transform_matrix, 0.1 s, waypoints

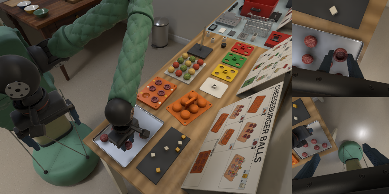R 637 77 1139, 0 0 -100, 0 -100 0, 110. L 691 250 924, 0 0 -100, 20 -98 0, 36. Base. Camera 1010 107 1579, -52 41 -75, 65 76 -4
right matrix: 1.000 0.000 -0.002 0.637 0.000 -1.000 -0.002 0.077 -0.002 0.002 -1.000 1.139; gripper: 0.110
left matrix: 0.980 0.200 0.005 0.691 0.200 -0.980 -0.002 0.250 0.004 0.003 -1.000 0.924; gripper: 0.036
base: 0.000 0.000 0.000

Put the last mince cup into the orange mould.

right matrix: 1.000 0.000 -0.001 0.637 0.000 -1.000 -0.001 0.077 -0.001 0.001 -1.000 1.139
left matrix: 0.981 0.194 -0.002 0.634 0.194 -0.981 0.000 0.332 -0.002 0.000 -1.000 0.927; gripper: 0.033
